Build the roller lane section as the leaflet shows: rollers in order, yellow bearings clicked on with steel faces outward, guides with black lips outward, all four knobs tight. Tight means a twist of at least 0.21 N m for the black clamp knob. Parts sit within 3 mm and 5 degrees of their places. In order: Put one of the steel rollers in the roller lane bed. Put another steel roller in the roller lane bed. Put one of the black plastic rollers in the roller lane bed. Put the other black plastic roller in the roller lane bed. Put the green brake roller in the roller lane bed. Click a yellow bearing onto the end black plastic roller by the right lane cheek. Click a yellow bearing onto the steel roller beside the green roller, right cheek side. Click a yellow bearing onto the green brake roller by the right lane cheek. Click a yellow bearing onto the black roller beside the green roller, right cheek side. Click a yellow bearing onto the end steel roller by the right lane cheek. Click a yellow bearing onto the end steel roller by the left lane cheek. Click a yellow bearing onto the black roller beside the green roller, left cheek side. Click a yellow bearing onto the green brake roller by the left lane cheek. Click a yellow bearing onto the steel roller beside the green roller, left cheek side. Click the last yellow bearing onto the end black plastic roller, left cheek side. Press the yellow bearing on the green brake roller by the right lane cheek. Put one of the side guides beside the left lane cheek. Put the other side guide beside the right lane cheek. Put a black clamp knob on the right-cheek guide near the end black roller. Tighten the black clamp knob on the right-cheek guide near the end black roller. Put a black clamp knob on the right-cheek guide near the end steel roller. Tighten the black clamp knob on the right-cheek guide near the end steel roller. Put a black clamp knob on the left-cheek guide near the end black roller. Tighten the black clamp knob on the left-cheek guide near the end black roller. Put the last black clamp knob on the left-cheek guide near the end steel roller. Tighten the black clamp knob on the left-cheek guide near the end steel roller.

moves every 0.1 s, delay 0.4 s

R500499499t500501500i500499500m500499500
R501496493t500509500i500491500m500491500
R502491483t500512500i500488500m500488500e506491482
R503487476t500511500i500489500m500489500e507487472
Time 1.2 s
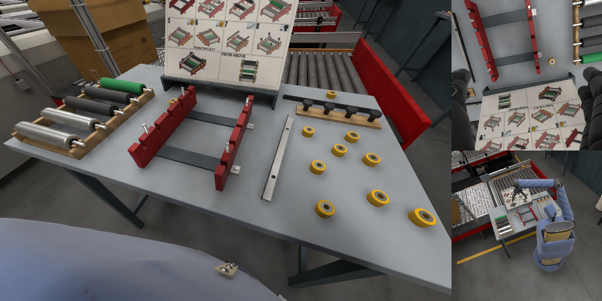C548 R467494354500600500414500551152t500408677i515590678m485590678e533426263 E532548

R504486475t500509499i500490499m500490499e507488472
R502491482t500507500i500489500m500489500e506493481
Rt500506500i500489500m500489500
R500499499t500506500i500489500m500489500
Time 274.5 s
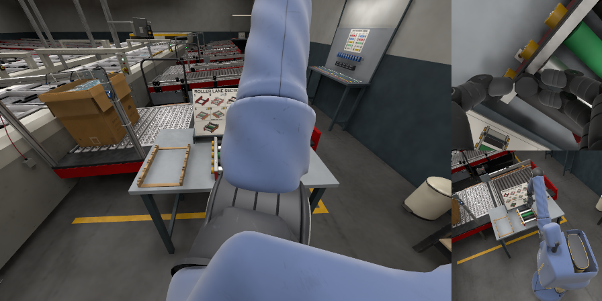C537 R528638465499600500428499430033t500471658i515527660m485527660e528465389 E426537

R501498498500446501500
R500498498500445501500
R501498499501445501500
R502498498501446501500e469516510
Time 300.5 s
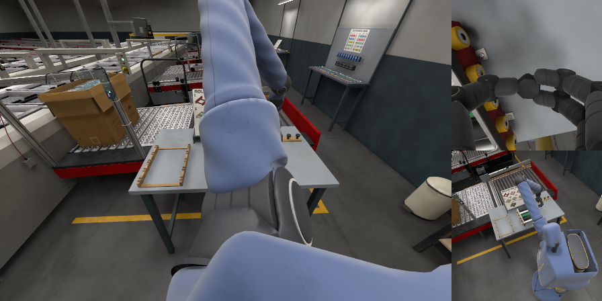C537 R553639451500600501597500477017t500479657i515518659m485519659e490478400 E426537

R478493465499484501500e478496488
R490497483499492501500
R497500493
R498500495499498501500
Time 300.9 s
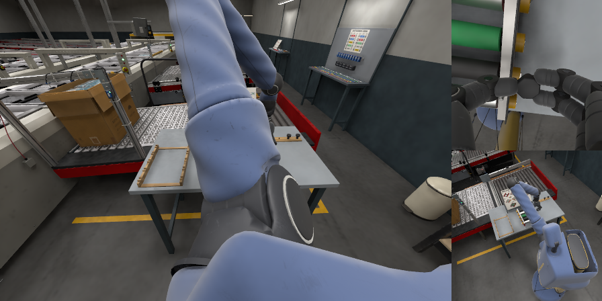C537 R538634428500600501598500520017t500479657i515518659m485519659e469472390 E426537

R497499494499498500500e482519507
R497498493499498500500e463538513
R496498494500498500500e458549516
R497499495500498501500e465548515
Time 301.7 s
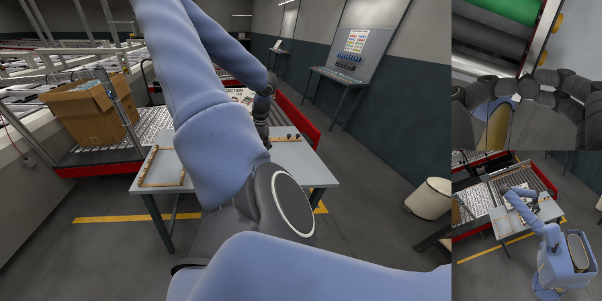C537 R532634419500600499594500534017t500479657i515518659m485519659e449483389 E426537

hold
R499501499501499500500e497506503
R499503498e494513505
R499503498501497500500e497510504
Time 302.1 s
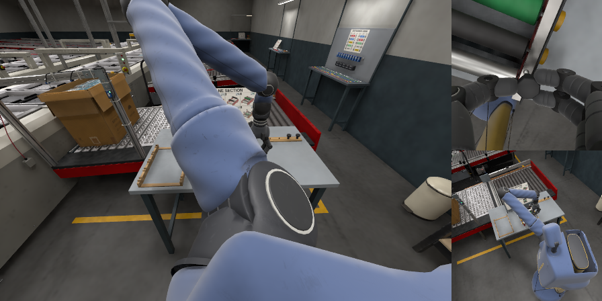C537 R532634418499600499594501535017t500479657i515518659m485519659e443491391 E426537

R500503498501490500500e506496501
R501502498500485500500t500515493m500485492e515484499
R502501498500483500500e518480499
R501500499500483500500e518481498
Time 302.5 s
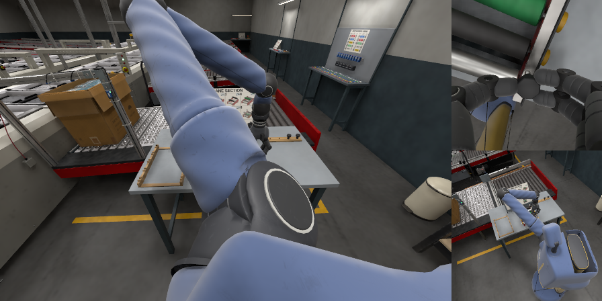C537 R531635418500600500593501536017t500479657i515518659m485519659e442493391 E426537

R500500499500482500500e518482498
R500501498500482500500e514487499
R501500498500483500500
R501501499500485499500
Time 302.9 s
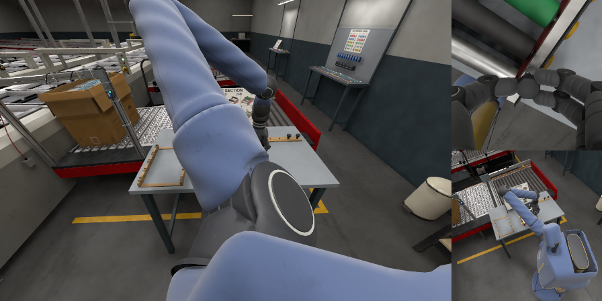C537 R531636418499600500585500553017t500479657i515518659m485519659e447487391 E426537

R501502499500488499500
R500504498500491500500
R501505498500492500500e508502505
R501504498500493500500e510498504
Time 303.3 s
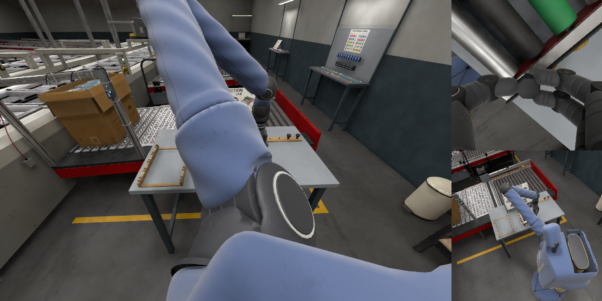C537 R531637418499600500568501573017t500478657i515518659m485519659e452481390 E426537

hold
hold
hold
R500501499500520500500
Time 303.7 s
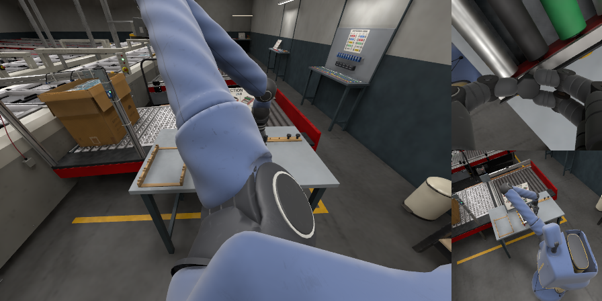C537 R531639418500600500555500584017t500479657i515518659m485519659e452482390 E426537

R500501499501541500500e511495501
R500501499501549500500
R500501499500549500500e511494501
R500501499500549500500e510495501
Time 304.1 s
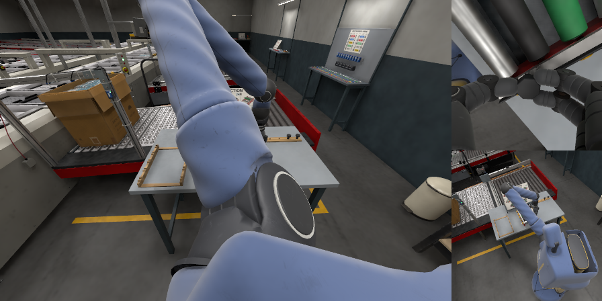C537 R531639418500600500553500585017t500479657i515518659m485519659e453481390 E426537

R500501499500550500500e511495501
R500501498500551500500
R500501498500551500500e513494501
R500501498500551500500
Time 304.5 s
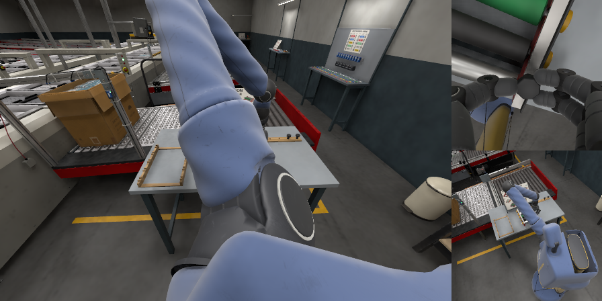C537 R531639419500600500596500527017t500479657i515518659m485519659e457477389 E426537

R500501498500551499500e512495501
R500501498500551499500e512496502
R500501498500550500500e513496502
R500501498501551500500
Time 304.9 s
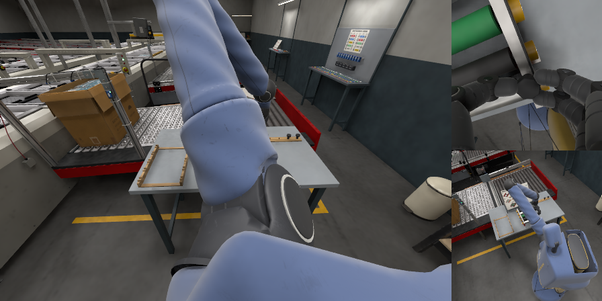C537 R531639419500600500589500455017t500479657i515518659m485519659e462472388 E426537

R500501498500551500500e515495501
R500501498500551500500
R500501498500550499500e515496502
R500501498500551499500e515497502
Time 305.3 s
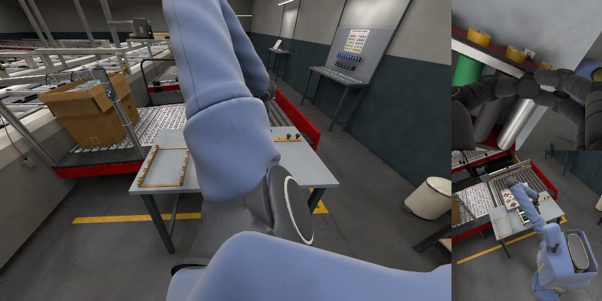C537 R531639419500600500536500407017t500479657i515518659m485519659e467468386 E426537

R500502498500551500500e516497502
R499502497500551500500
R499501497500551500500e518496502
R499502498500550500500
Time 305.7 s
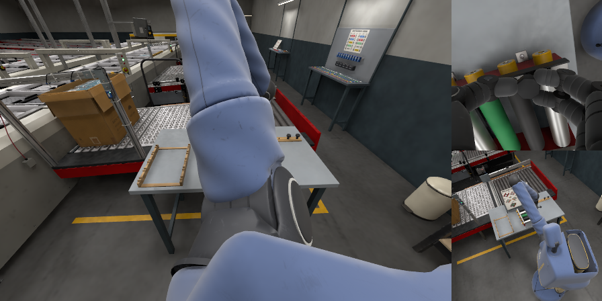C537 R532639419501600500472500404017t500478657i515518659m485518659e473464385 E426537

R499502498500551500500e517498502
R499501498500551500500
R499502498500551500500e517498501
R499502498500550500500
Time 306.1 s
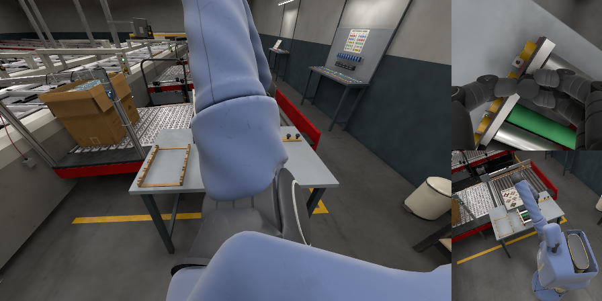C537 R532639419500600500410500457017t500478657i515518659m485518658e480461384 E426537

R499502498500550499500e518498502
R499502498500551500500e517499503
R499502498500551500500
R499501498500545500500t500509496i500491496m500491496e517500501
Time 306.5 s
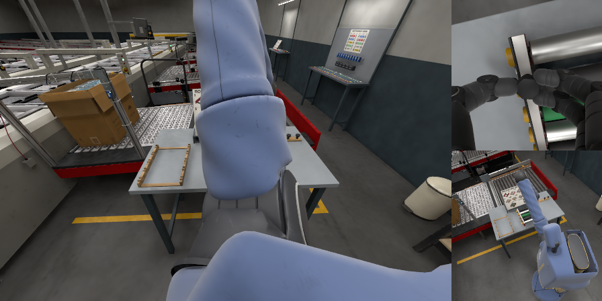C537 R532639419500600500404500529017t500478657i515518659m485518658e487457382 E426537

R499499498500529500500t500502500i500498500m500498500
R499498498500513500500t500499500i500501500m500501500
R499498498500498500500t500498500i500502500m500502500
R500499498500483500500t500497500i500503500m500503500
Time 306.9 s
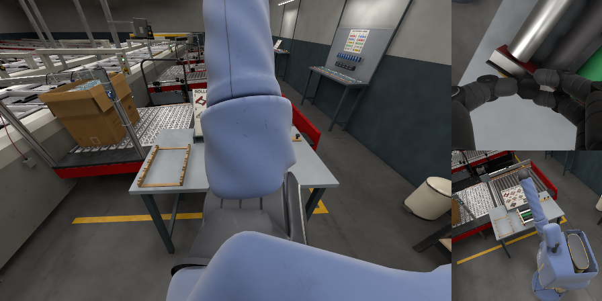C537 R532639418500600500448500585017t500478657i515518659m485518658e495455381 E426537

R500499498500467500500t500495500i500507500m500506500e489508508
R500498498500456500500t500495500i500508500m500507500e484509508
R500498499500452500500t500497501m500506501e484510508
R502498499500452501500i500503501m500503501e486510508
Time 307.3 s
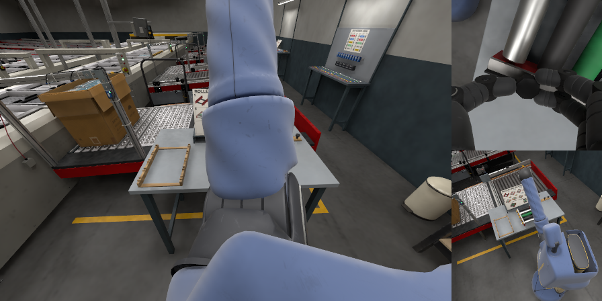C537 R531638418500600499458500591022t500476657i515520659m485520659e497453379 E426537

R502499500500452501500
R501499500500453501500m500499500e486511509
R501499499500452500500m500499500
R501498499501451500500e485511508
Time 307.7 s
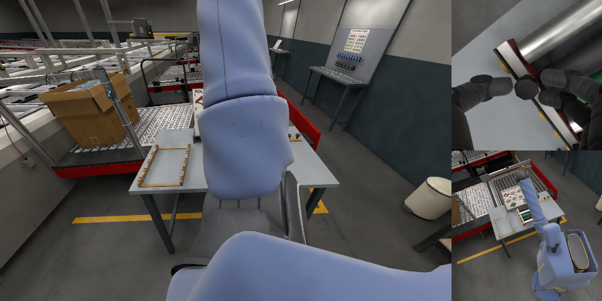C537 R531638418500600499412501547033t500471658i515527659m485527660e491455381 E426537

R500498500500452501500
R500499499500452501500e487512508
R501499499500452501500
R501498499500452500500e486512507
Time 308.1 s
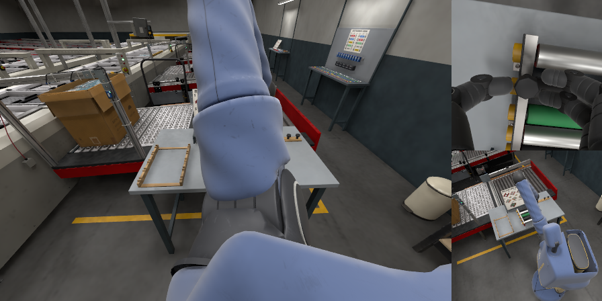C537 R531639418501600499402500478034t500471658i515527660m485527660e484459382 E426537

R500498499500452500500e485513507
R500499499500452500500
R501499499500452501500e489513507
R501498499500452501500
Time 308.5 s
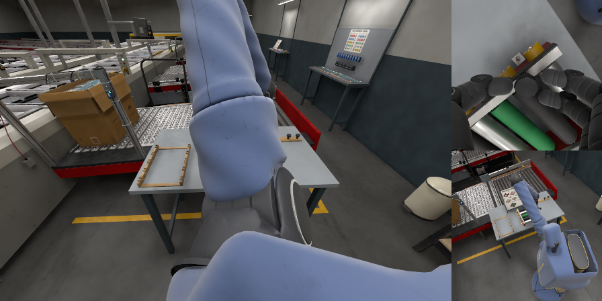C537 R531639419500600499441500419033t500471658i515527660m485527660e477462384 E426537

R501499499500453501500e488513508
R500499498500452501500
R500499498500452500500e489512507
R500498498501452500500e489512506
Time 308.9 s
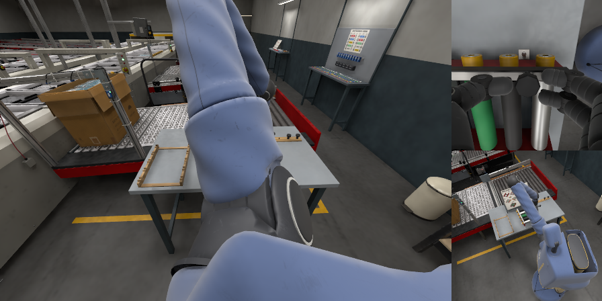C537 R531638419501600500509499400033t500471658i515527660m485527660e471465385 E426537

R500498498501452501500e490513506
R500499498500452501500
R501499498500452500500e492513507
R501498498500452500500e491513507
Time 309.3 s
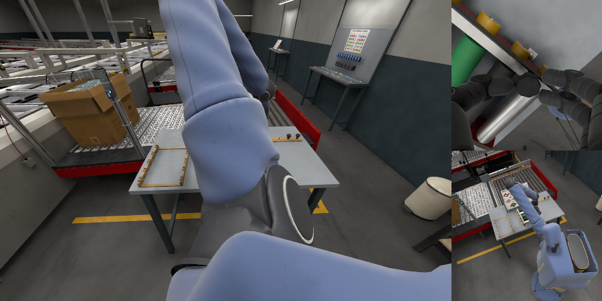C537 R531639419501600500573499431033t500471658i515527660m485527660e465470386 E426537

R501498498500452500500e492514507
R501499498500452501500
R501499498499452501500e494514507
R502498498500452500500
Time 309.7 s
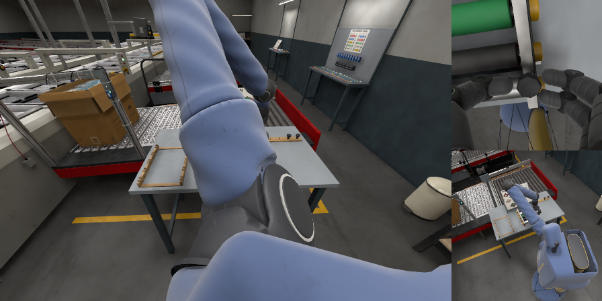C537 R531639418500600501600500496033t500471658i515527660m485527660e460474387 E426537

R501498499500460500500t500508500i500491500m500492500e493513506
R501498499500475500500t500502500i500498500m500499500
R501499499500488500500t500507497i500494497m500494497
Rt500498500i500495500m500495500
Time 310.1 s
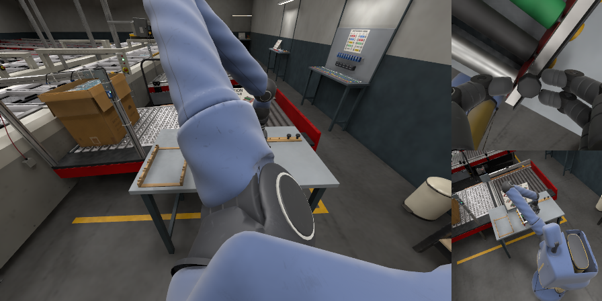C537 R531639418500600500578500563033t500471658i515527660m485527660e456478389 E426537

Ri500495500m500496500
Rt500500501i500499500m500500501
Rt500509496i500495497m500495497
R500499498500511501500t500516492i500490494m500490494
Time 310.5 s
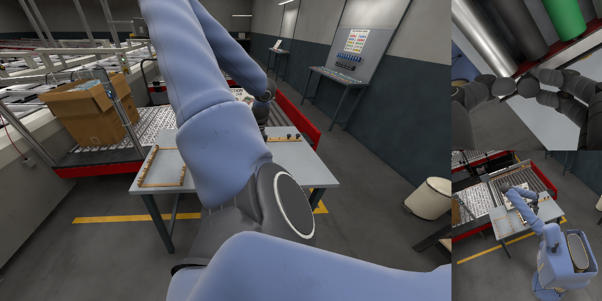C537 R531639418500600500553500585024t500476657i515522659m485523659e453481389 E426537

R500499498500531500500t500515492i500489494m500489494e508497501
R501499498500545500500t500512494e509496501
R500498498501549500500t500513493i500488495m500489495
R501498499501550500500e513491500
